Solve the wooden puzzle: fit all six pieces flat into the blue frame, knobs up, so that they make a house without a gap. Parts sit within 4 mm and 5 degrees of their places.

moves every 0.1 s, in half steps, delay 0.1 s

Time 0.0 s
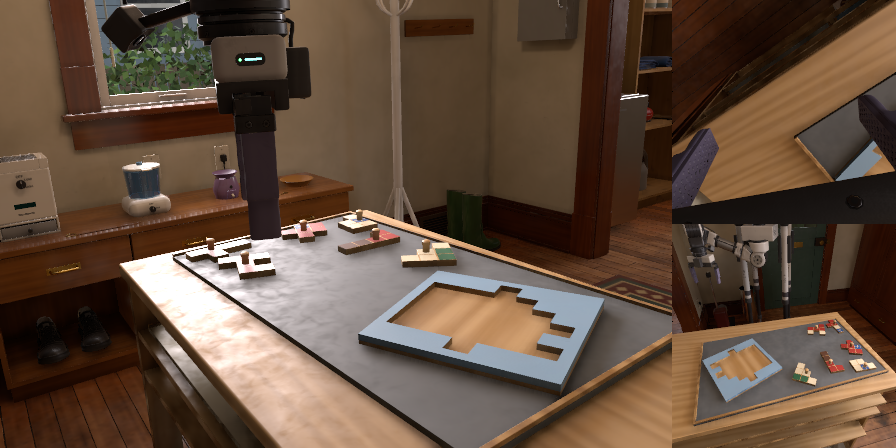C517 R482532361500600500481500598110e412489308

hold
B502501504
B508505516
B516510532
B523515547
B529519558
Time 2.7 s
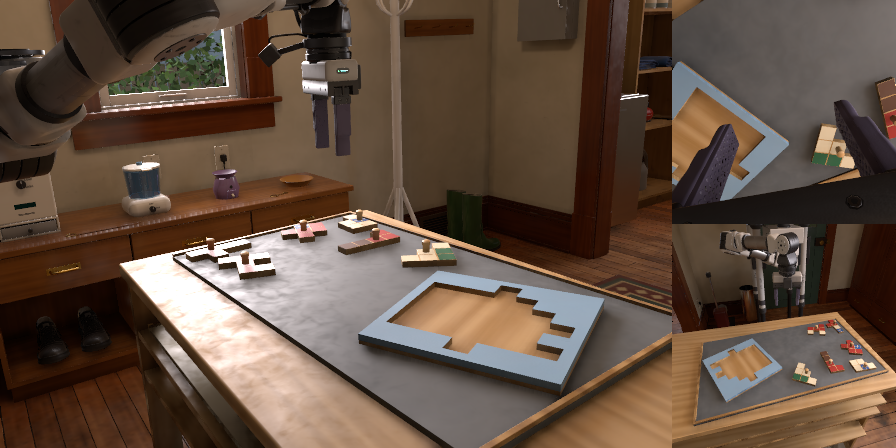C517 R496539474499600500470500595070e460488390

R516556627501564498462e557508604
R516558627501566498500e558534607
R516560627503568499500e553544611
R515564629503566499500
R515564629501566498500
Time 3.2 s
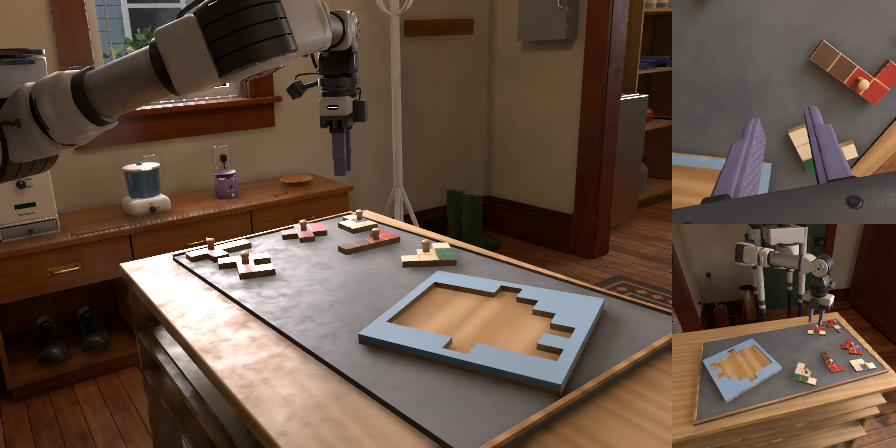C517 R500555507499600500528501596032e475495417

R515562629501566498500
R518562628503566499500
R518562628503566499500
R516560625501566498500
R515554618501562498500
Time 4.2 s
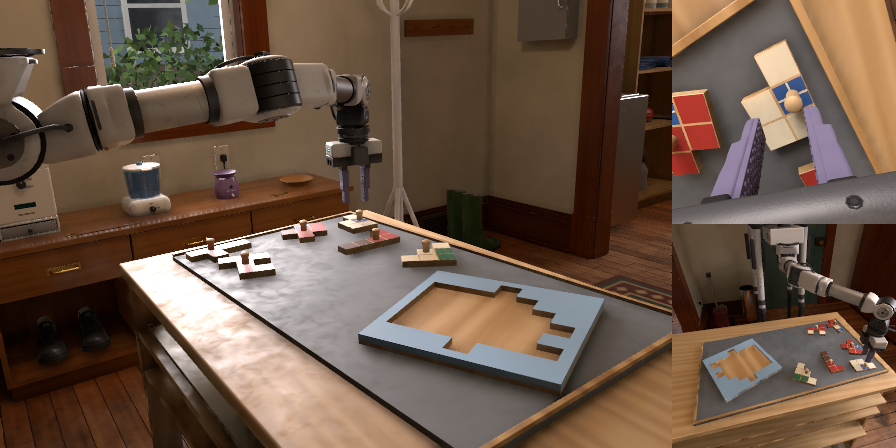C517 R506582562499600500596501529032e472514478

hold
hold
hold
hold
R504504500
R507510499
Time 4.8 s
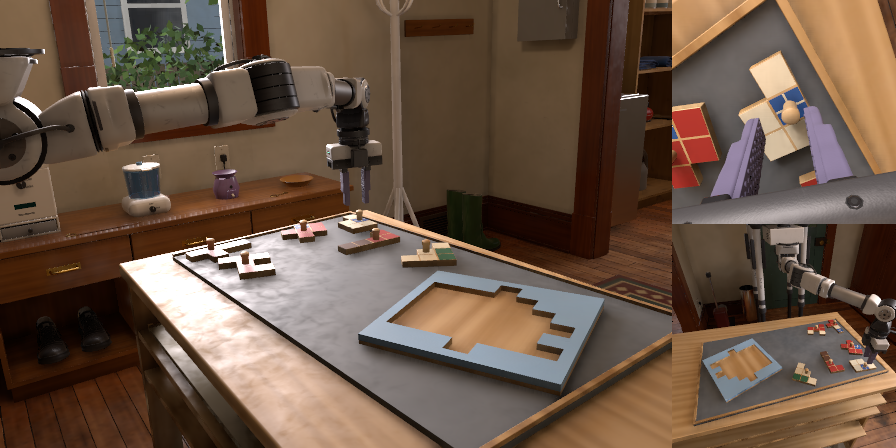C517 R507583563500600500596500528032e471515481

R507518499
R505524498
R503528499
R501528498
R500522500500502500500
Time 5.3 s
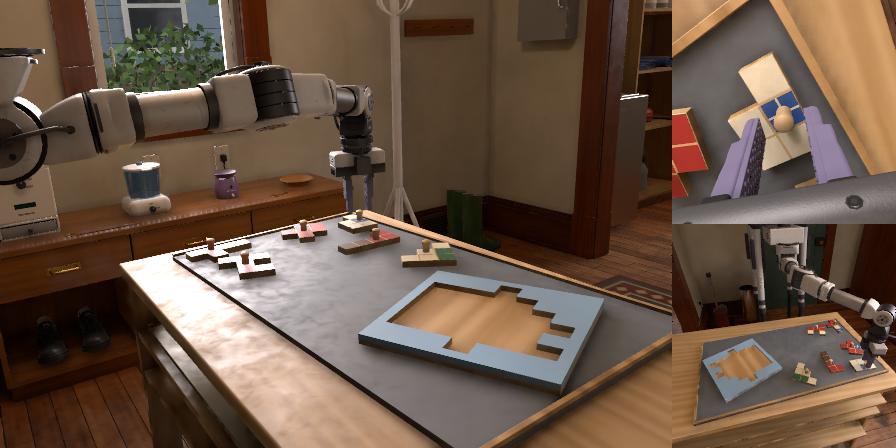C517 R508587563500600500596500528032e471518481

R500514500
R500506500500500500500
R500502500
hold
R500500500500500500468
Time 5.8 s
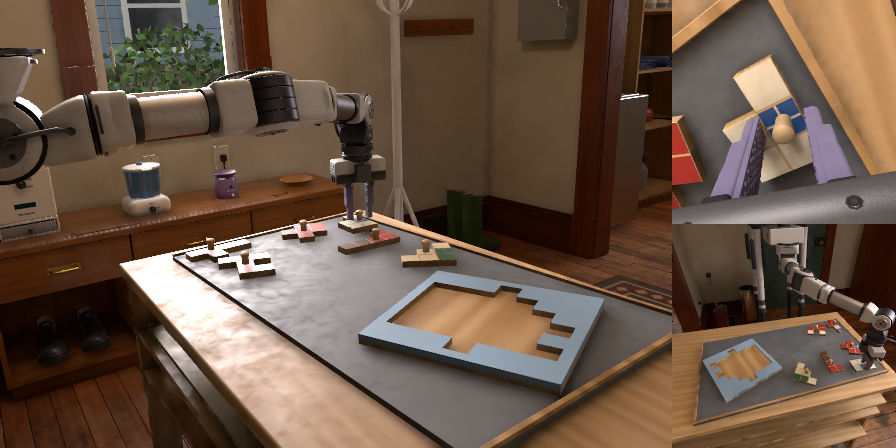C517 R508591563500600500596500527032e471519481

hold
hold
hold
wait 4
R500488500
R500476500
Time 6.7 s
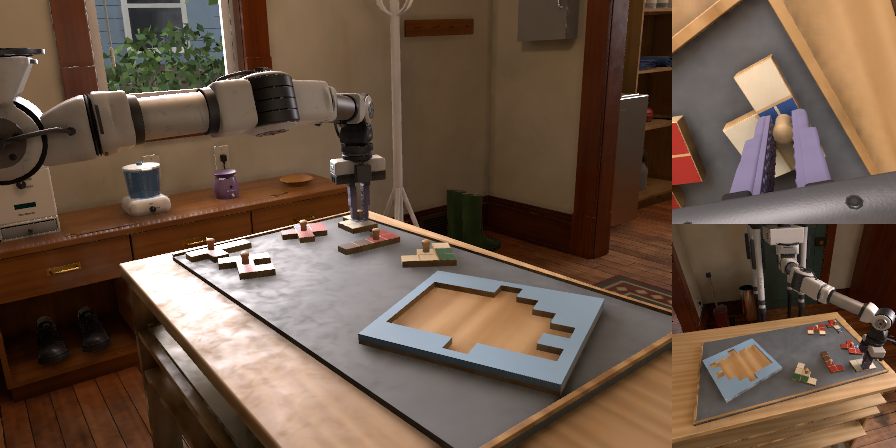C517 R508591563500600500596500527014e471519481

R501458498500502500500
R501448494500504500500
R502446477500514500500
R504454456500526500500
R511468431499540502500
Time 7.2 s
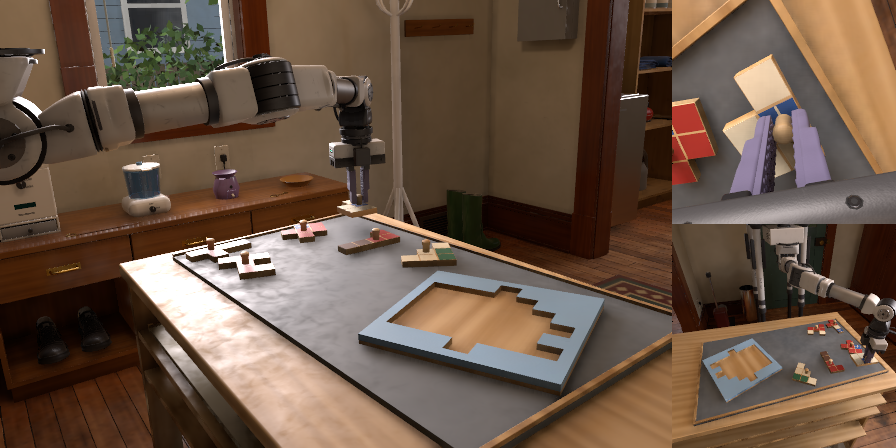C517 R508580561500600500597500523014e472513478

R514484410499552502500
R513496392499562502500
R513498381500568500500
R516500376500572500500
R516500376499572502500
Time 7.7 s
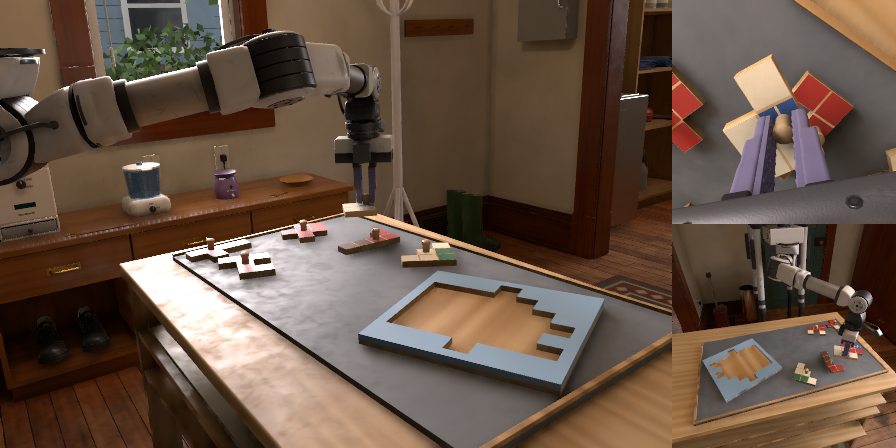C517 R511576537500600500597500475014e479505453

R516502376499572502500
R516500376499572502500
R516500376500572500500
R516498376500572500500
R516500376499572502500
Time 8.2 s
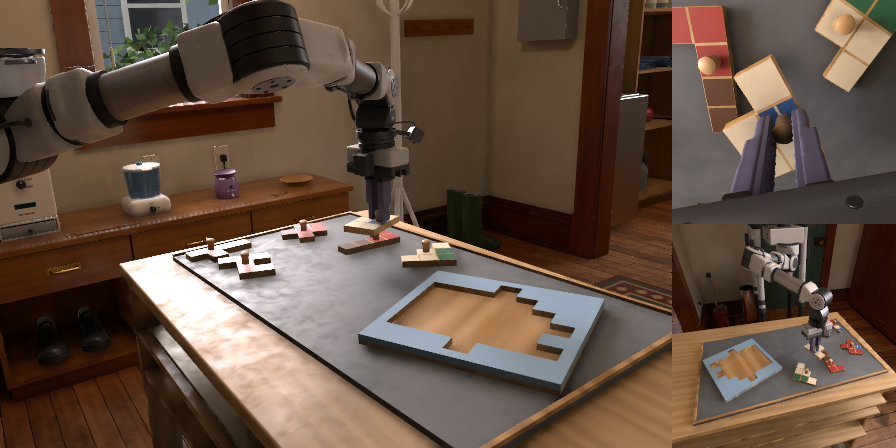C517 R516576504500600500562500421014e478498425

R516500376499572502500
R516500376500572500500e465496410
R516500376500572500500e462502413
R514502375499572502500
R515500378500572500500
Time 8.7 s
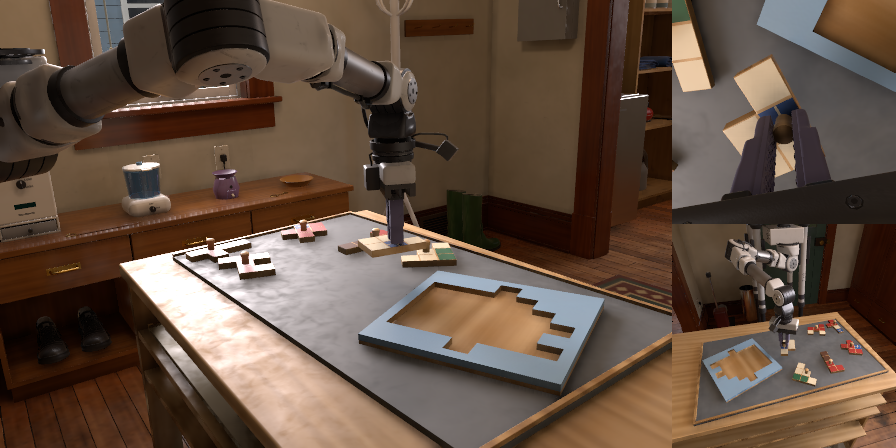C517 R520576472500600500501500400014e469495401

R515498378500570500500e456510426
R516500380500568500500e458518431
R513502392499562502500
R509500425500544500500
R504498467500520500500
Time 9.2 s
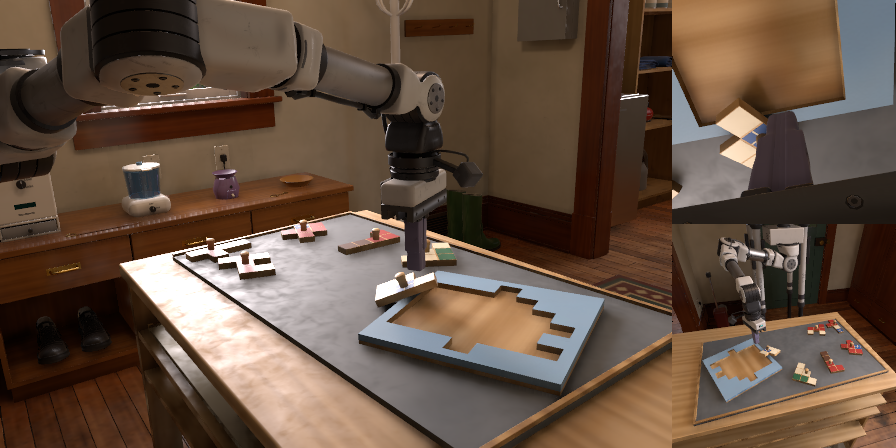C517 R523576441500600500442500418000e458495383

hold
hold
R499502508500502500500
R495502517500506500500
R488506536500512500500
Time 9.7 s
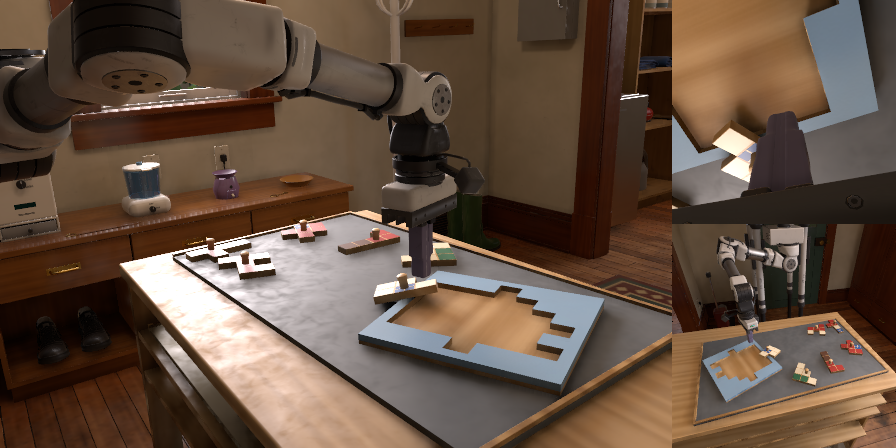C517 R524576437500600500434500424000e456495382

R485508553500516500532
R482510566500520500500
R479510572500522500500
R481508562500520500500
R487506544500514500500
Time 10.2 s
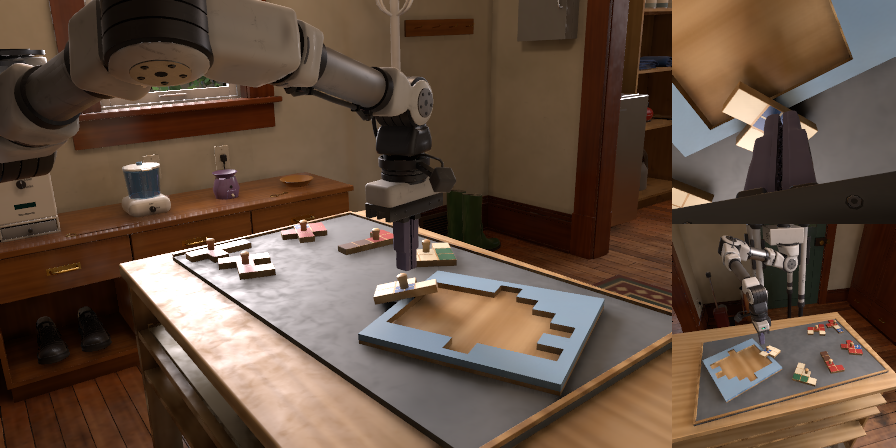C517 R520578451500600500424500435009e461493388

R493504525500508500500
R496504514
hold
hold
hold
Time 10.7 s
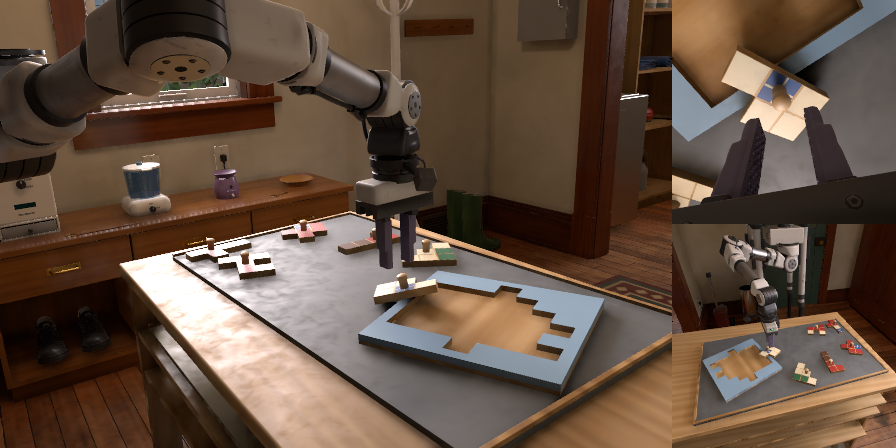C517 R518579458500600500419500441032e463493391

R502504495492500488500e499502497
R506510492485500476500e498504495
R507516490482500472500e502512496
R509522491483500475500e505518498
R508526492489500484500e507520499
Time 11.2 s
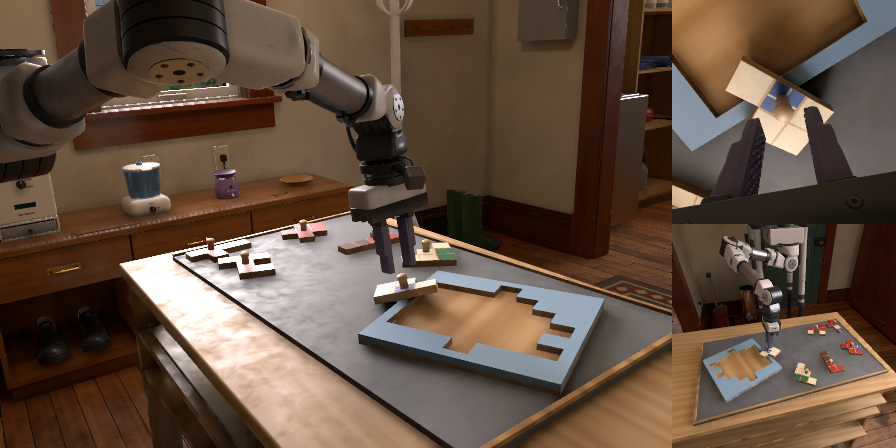C517 R518581456511599493420505440032e463494391

R506526496
R504520495499500497500
R502514496
hold
R502502501
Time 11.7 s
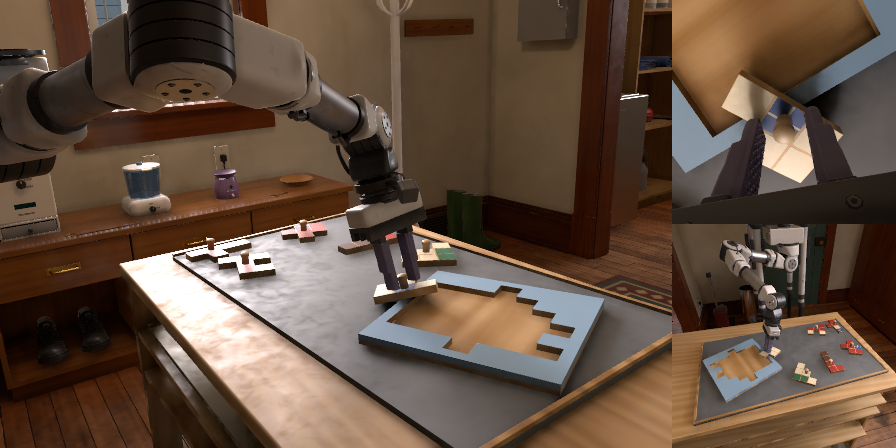C517 R520587455521597487420509440032e464498391

R502500501500500500468
hold
hold
hold
hold
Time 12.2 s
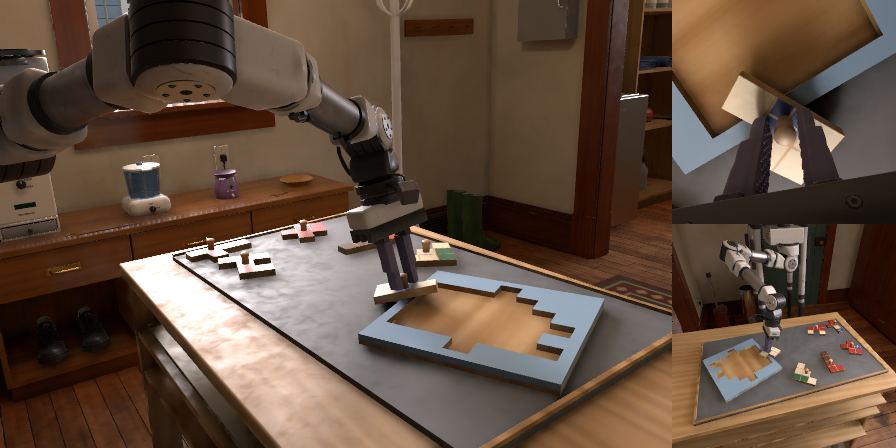C517 R520587455521597487420509440015e464498391

hold
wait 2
R500490500
R498476499
R498462499503502503500
R498456495506504507500
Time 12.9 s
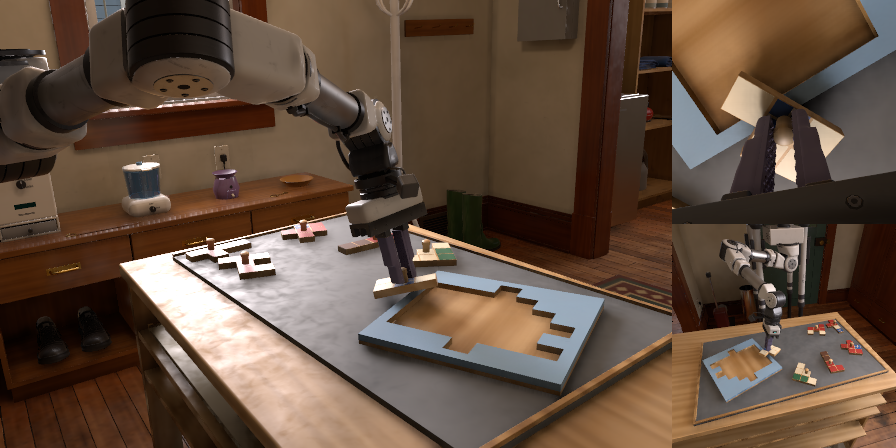C517 R520584455521597487420509440015e464497390

R502458481510510511500
R504466462513518515500
R509480440514528517500
R512492424514536517500
R514500419513540515500
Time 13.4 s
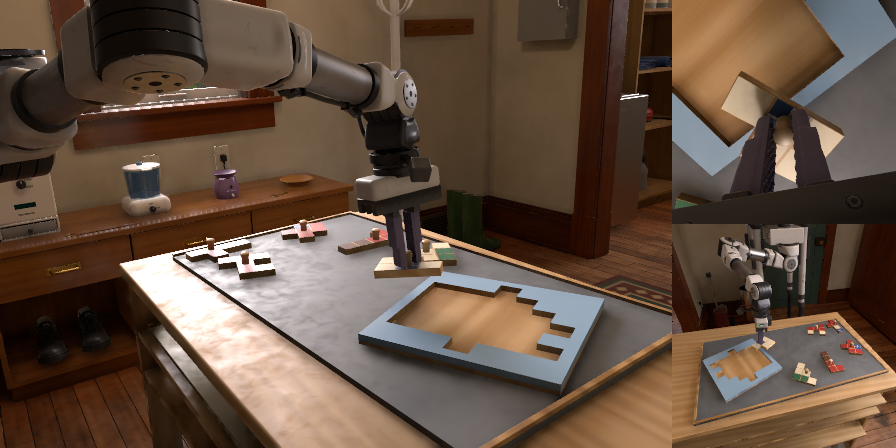C517 R521576446507600495411504455015e459495384

R513502422510538511500
R509508440504528506500
R507516459501520503500
R505528478
R503536493500504500500
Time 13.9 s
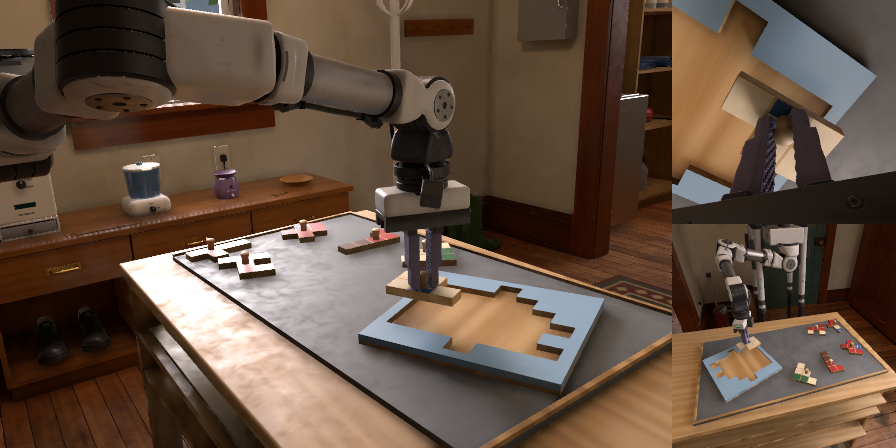C517 R524578430500600500402500480015e454499377

R500534500
R500526500
R500514500
hold
hold
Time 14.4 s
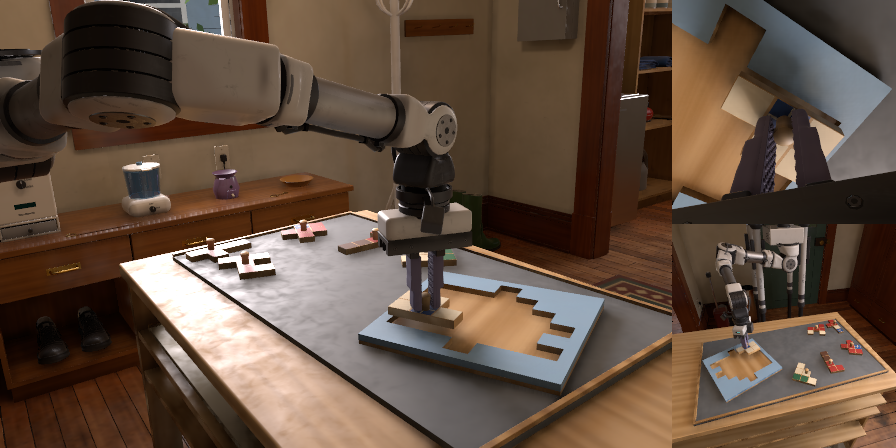C517 R524584429500600500402500480015e455502377

hold
R500502500
R502506501
R502510501
R500512500
R500514500
R500516500
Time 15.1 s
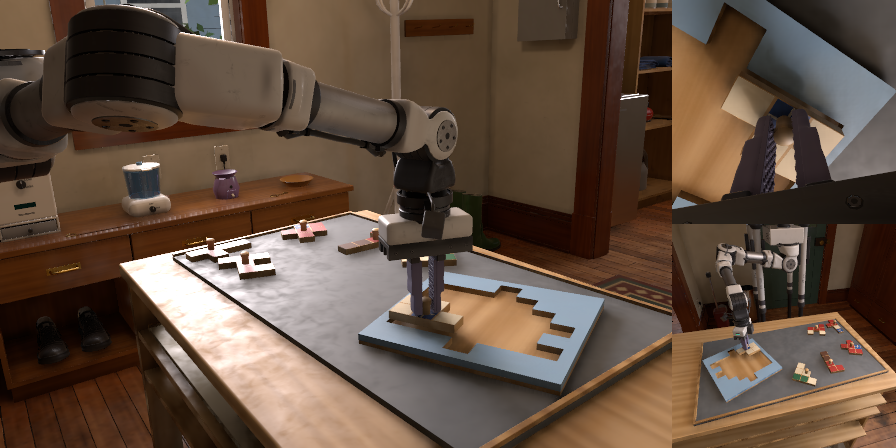C517 R524586430500600500402500480015e455503377

R498514499
R496510500
R496506500
R498502499
hold
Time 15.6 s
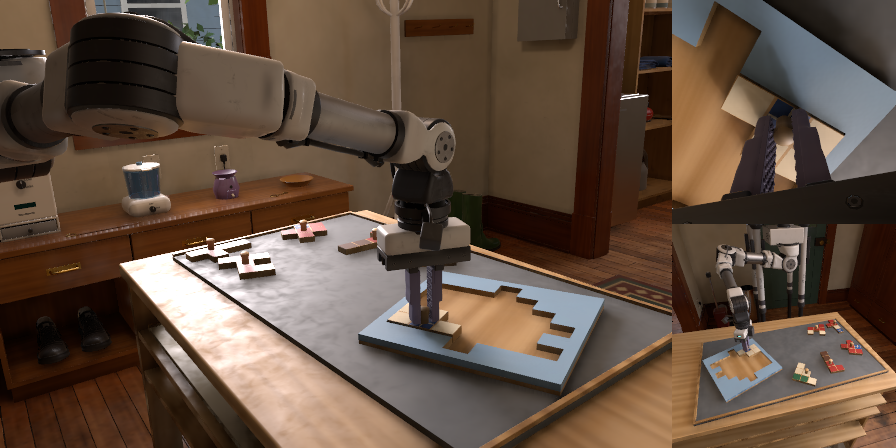C517 R524589430500600500402500480015e455504377

hold
R498502499500500500518
hold
hold
hold
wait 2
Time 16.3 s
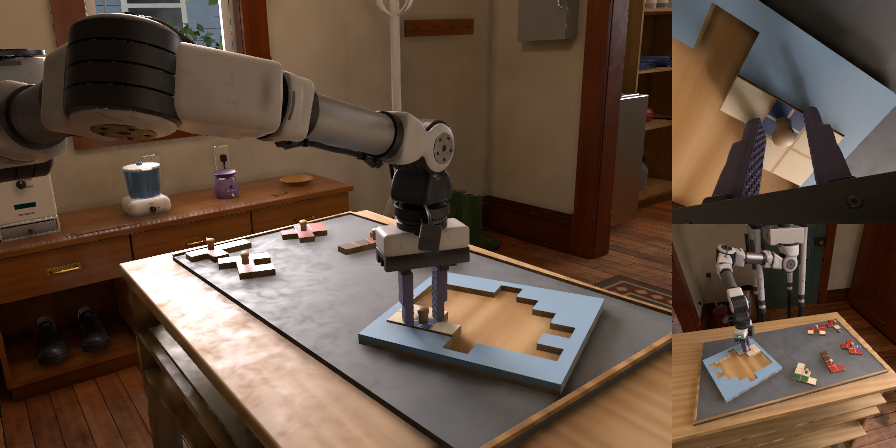C517 R523590429500600500402500480033e455504377

R502494501
R500484500
R500470500
R497460501
R490458513500496500500
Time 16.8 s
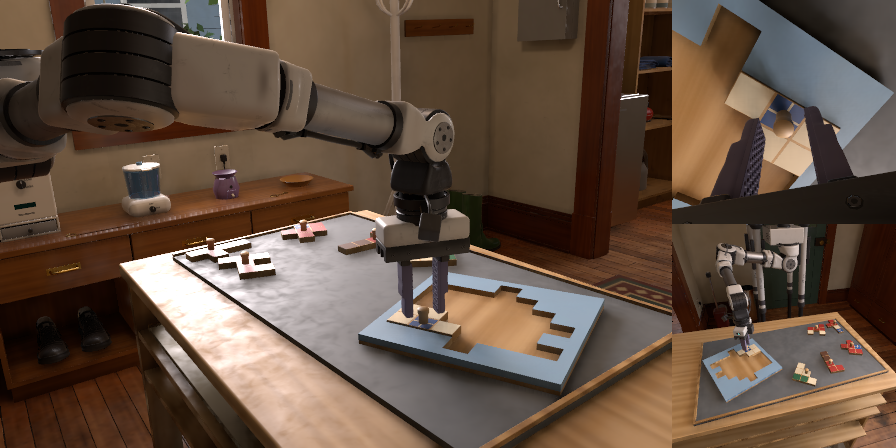C517 R523585429500600500402500480033e455503377

R476464524500490500500
R460474541500482500500
R444488558500474500500e497490501
R428498573499468502500e504494506
R419502584499462502500
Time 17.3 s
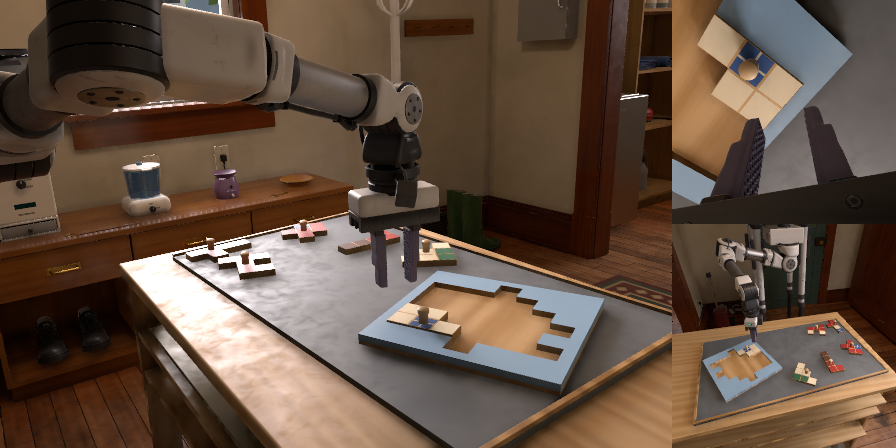C517 R514579439500600500406500466033e453497377

R415502589500460500500
R412500590500460500500
R410500589500460500500
R412500590502460501500
R412500590501460503500
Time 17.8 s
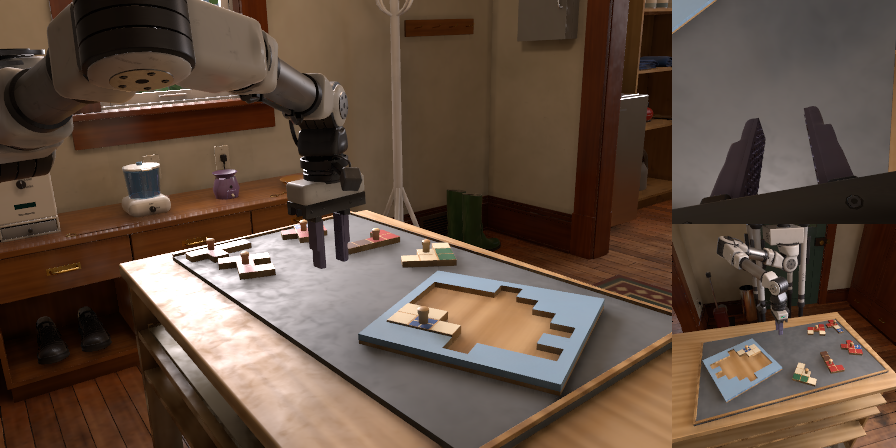C517 R491579462501600499424500435033e457494382

R412500590499460502500e542504554
R411500592500460500500
R411502592502460501500
R415500587502462501500
R421502579500466500500
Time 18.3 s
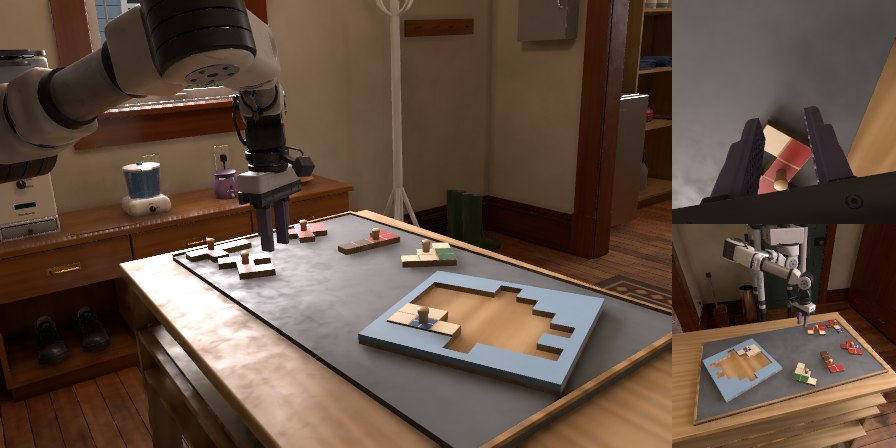C517 R468579486500600500452500412033e467494398

R436506566500472500500
R451512551499478502500
R468516532501484503500
R484516517502492501500
R493512506
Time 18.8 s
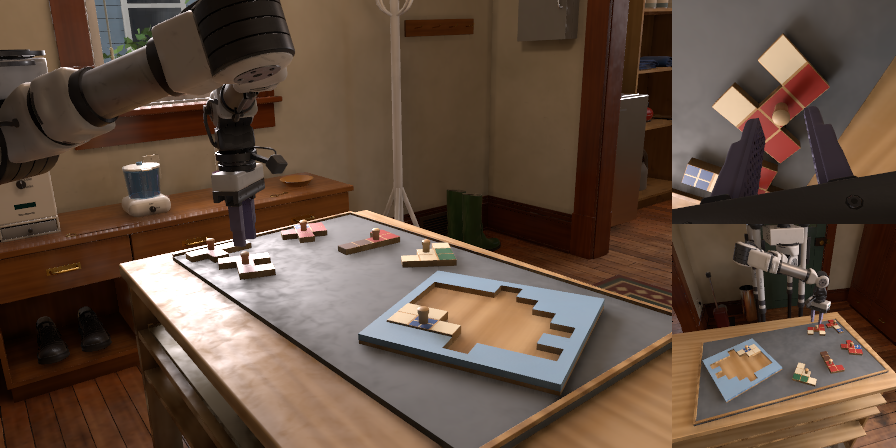C517 R454581499500600500472500404033e475495416

hold
hold
hold
R499510502
R498522504
R500532504
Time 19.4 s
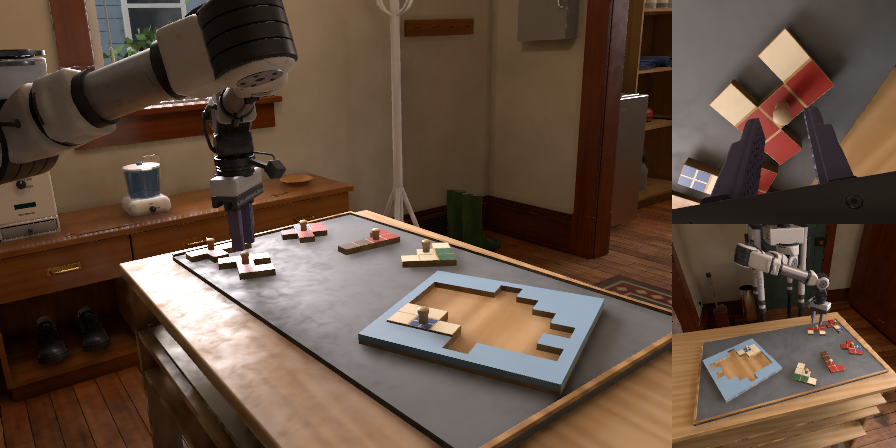C517 R454584500500600500472500404033e476497417

R502534501
R500526500
R500518500
hold
hold
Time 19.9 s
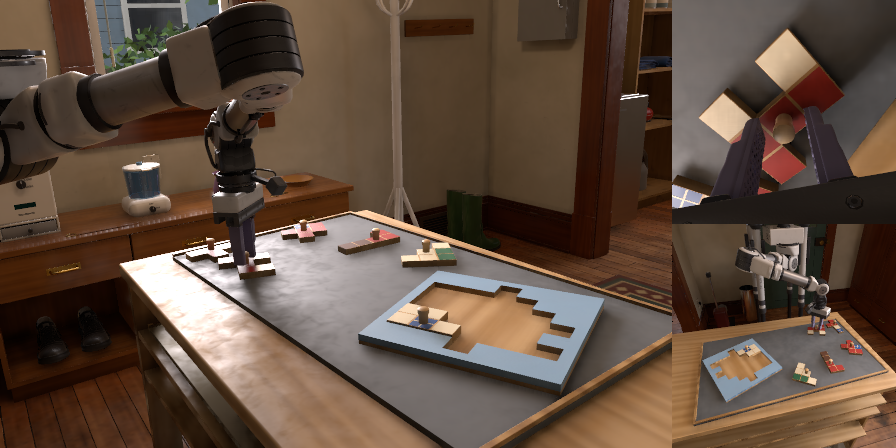C517 R454590500500600500472500404033e477500419

hold
R500500500500500500468
hold
hold
hold
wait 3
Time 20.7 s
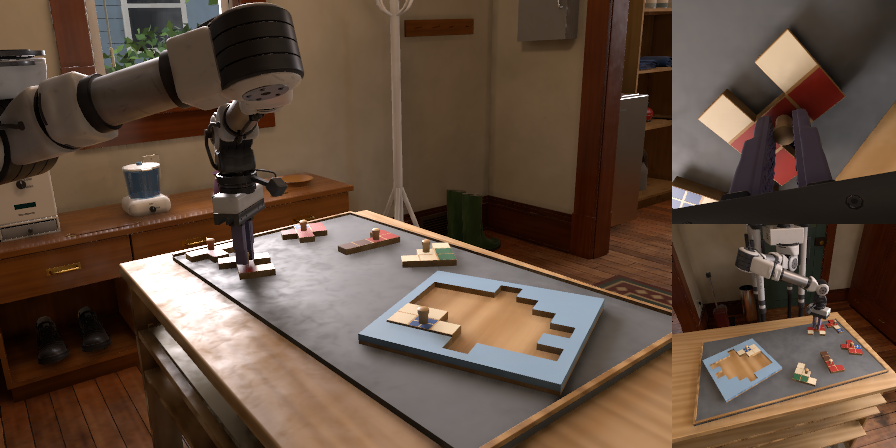C517 R454591500500600500472500404015e477501419

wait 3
R500488500
R500476500
R503460499500498500500
R507450494500494500500
R520448485500486500500
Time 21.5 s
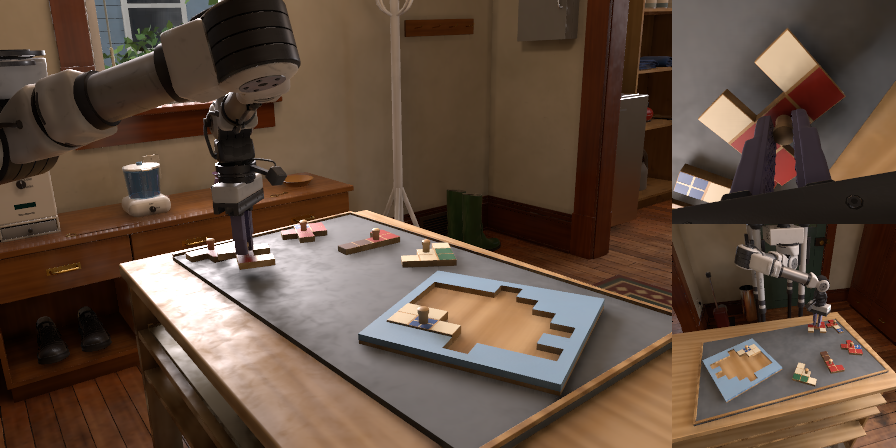C517 R454585500500600500473500404015e476498418

R536456472500474500500
R559472456500458500500
R577486445498444499500e479518425
R593496434498432499500
R602500427498426499500
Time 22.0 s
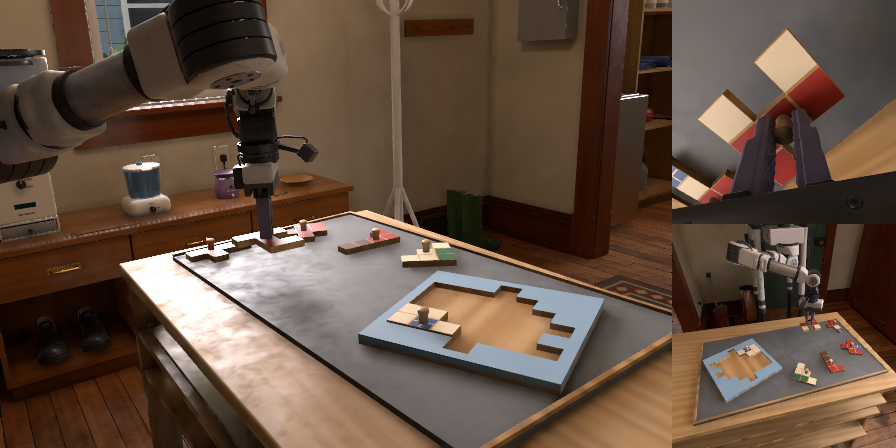C517 R468576490500600500507500400015e471496404

R607500423498422499500
R607500421500422500500
R608500423500422500500
R607500423498422499500
R606498424499422497500
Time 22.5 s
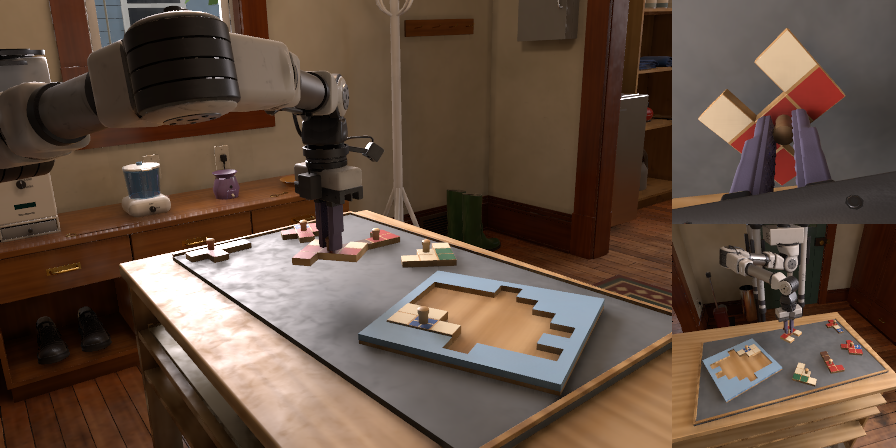C517 R496576470499600500569501428015e464503388

R606500424501422498500
R608500425500420500500
R607500423498420499500
R606498424499422497500
R602498427499424497500
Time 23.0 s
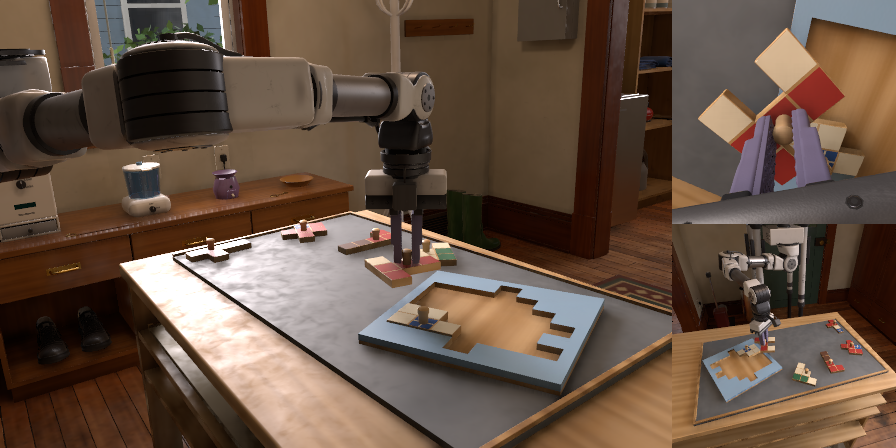C517 R524577450499600500600501490015e463509384

R595500435499432497500
R581500446498442499500
R559506461500456500500
R539512476501470498500
R521524487499484497500
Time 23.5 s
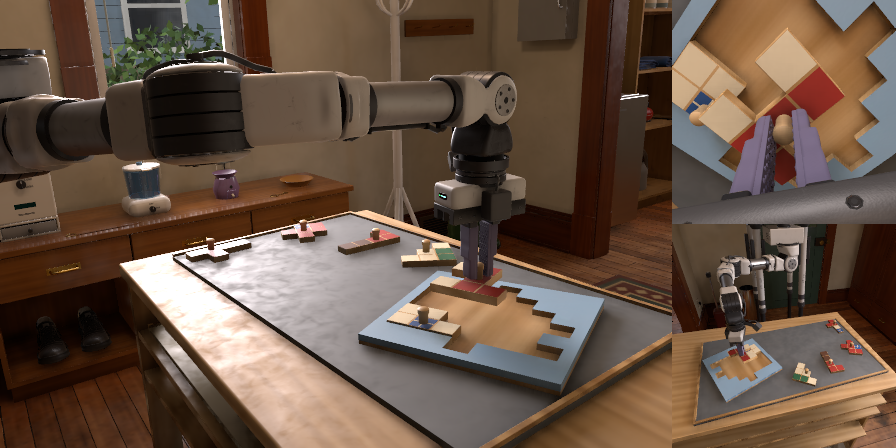C517 R544577436499600500592501540015e467514389

R508532497
R502534501500498500500
R499526502
R499514502
hold
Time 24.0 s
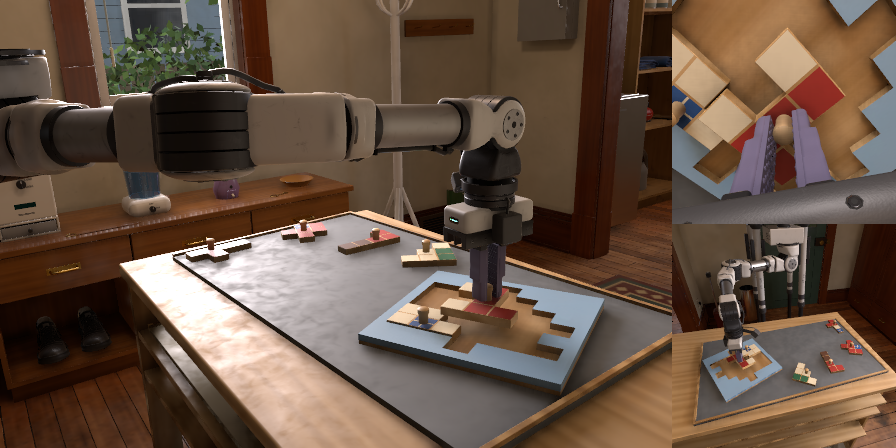C517 R546584435500600500589500545015e468518390

hold
R500498500
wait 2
R503502499
R503506499
R503510499
R501512498
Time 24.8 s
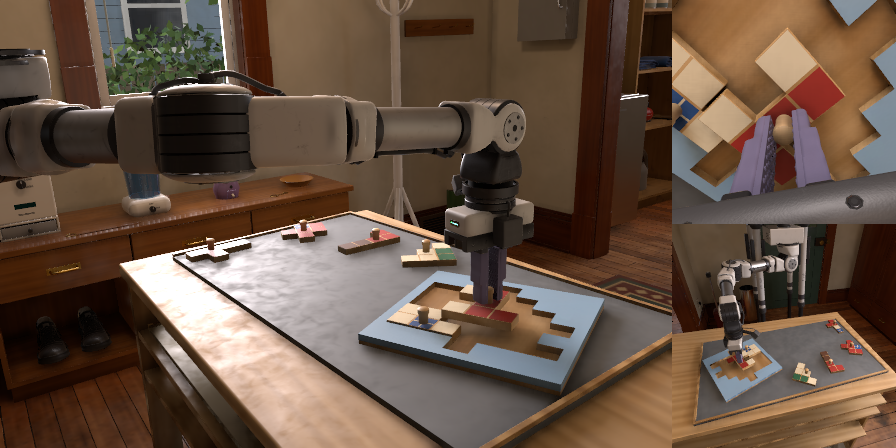C517 R546585435500600500589500545015e468518390

R500514500
R500514500
R498512499
R498510499
R498506499
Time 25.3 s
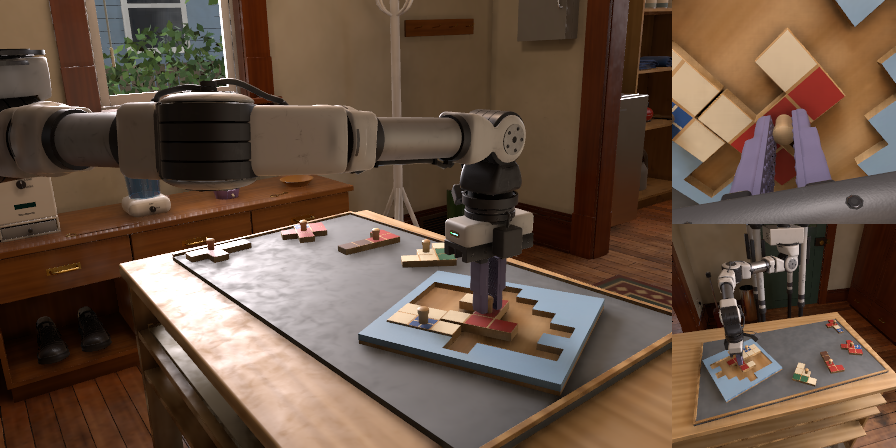C517 R546589434500600500590500545015e468520390

hold
hold
R500502500500500500518
hold
hold
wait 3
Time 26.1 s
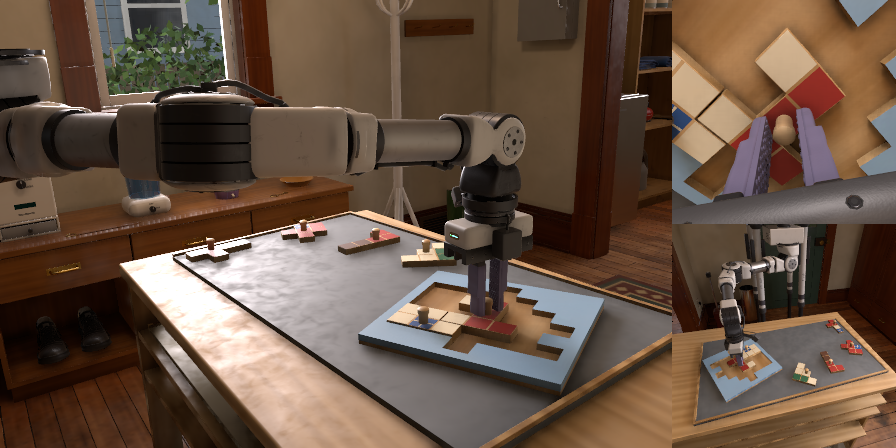C517 R546590434499600500589500545029e468520390

R500494500
R500484500
R499472502
R498460504
R497456516500502500500
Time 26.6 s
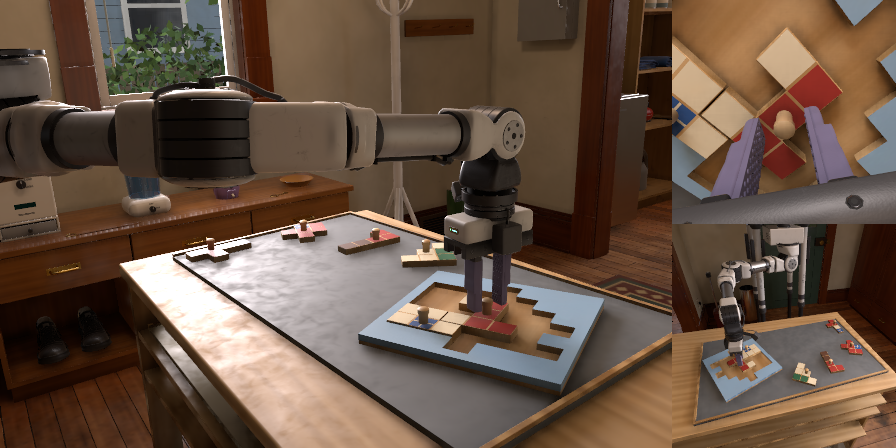C517 R546587434500600500590500545033e468519390

R494462532500506500500
R493476556500512500500
R489490578500516500500
R486498601500518500500
R485500614500522500500
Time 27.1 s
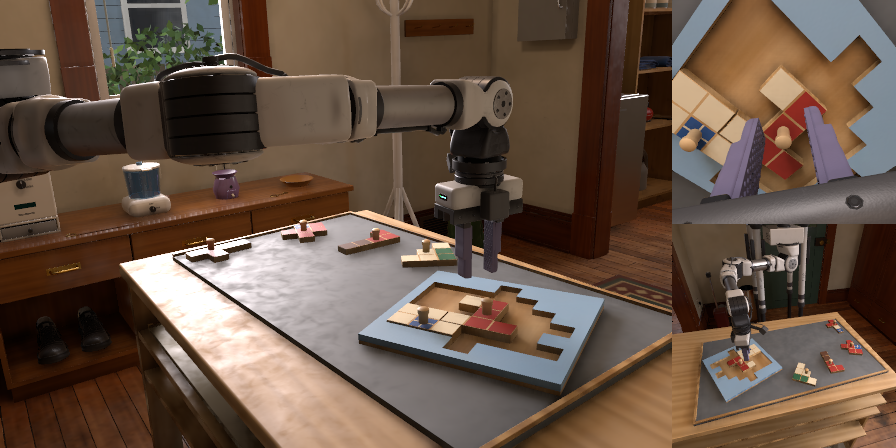C517 R544579445500600500593500538033e470514394

R484500620500524500500
R482500623500524500500
R482500623500524500500
R484500624502524501500
R485500618502524501500
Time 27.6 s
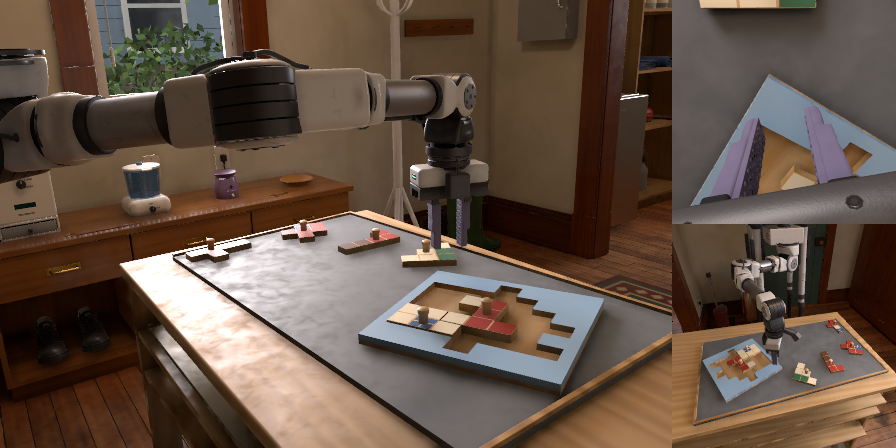C517 R540579473500600500598500520033e478514412

R485502607500522500500
R487506588500518500500
R490514568501512498500
R493516545501508498500
R498516523
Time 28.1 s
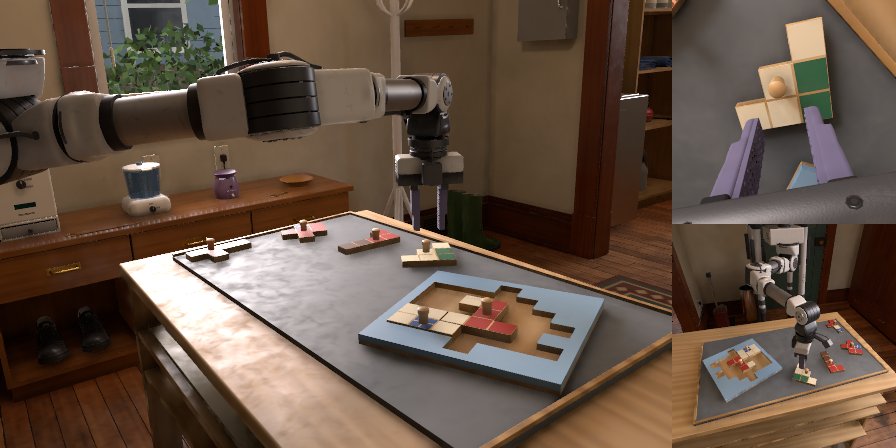C517 R536580502500600500600500500033e481515431

R500512509
hold
hold
hold
R500510500
R500522500
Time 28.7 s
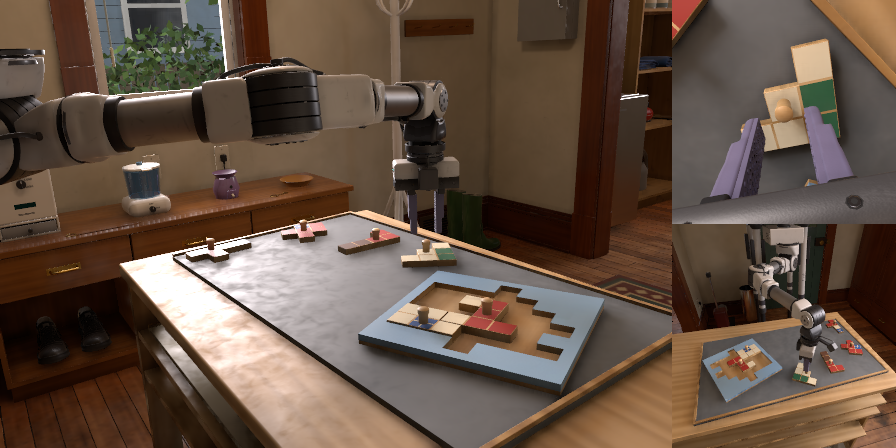C517 R536583505500600500600500498033e482516433

R501532498
R501534498
R500528500
R500518500
R500508500
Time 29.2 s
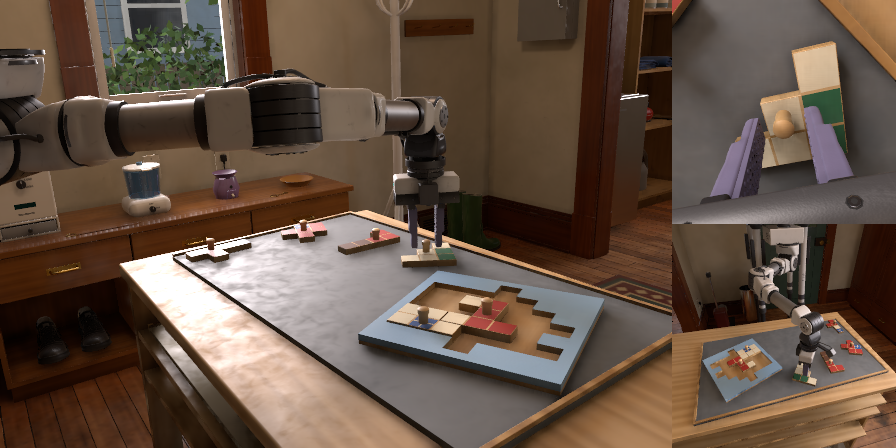C517 R536590505500600500600500498033e482520434

hold
hold
R500500500500500500468
hold
hold
hold
